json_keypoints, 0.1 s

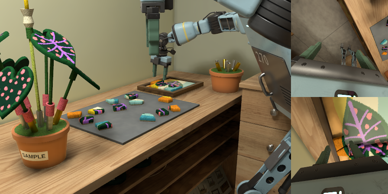R 415 -719 60, 8 -8 -99, -74 67 -11, 60. L 512 305 373, -1 -1 -100, 0 -100 1, 110. Base. Camera 553 1019 470, -3 -96 -29, -100 4 -2
{"right": {"points": [404.8, -710.0, 179.1, 444.4, -746.2, 64.5, 385.0, -692.7, 55.3]}, "left": {"points": [512.8, 305.2, 493.0, 512.2, 239.6, 373.3, 512.2, 369.6, 372.6]}, "base": [0.0, 0.0, 0.000]}

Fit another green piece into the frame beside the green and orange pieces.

{"right": {"points": [405.9, -695.3, 186.6, 451.7, -726.3, 71.7, 380.1, -679.2, 62.8]}, "left": {"points": [512.8, 305.3, 492.9, 512.2, 239.6, 373.3, 512.2, 369.6, 372.6]}, "base": [0.2, 0.0, 0.000]}
